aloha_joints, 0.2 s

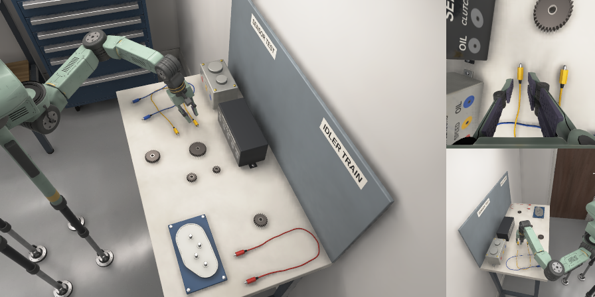R joints -23 99 77 105 87 86 20, 681 -298 51, 18 -22 -96, -95 21 -23, 28. Torso joints 596. Base. Camera 101 -1002 1073, 44 39 -81, 70 -71 4
[-0.394, 1.731, 1.351, 1.829, 1.521, 1.498, 0.350, 0.23, 0.596, 0.000, 0.000, 0.000]

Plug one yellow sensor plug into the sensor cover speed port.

[-0.321, 1.712, 1.379, 1.669, 1.421, 1.571, 0.437, 0.23, 0.596, 0.000, 0.000, 0.000]
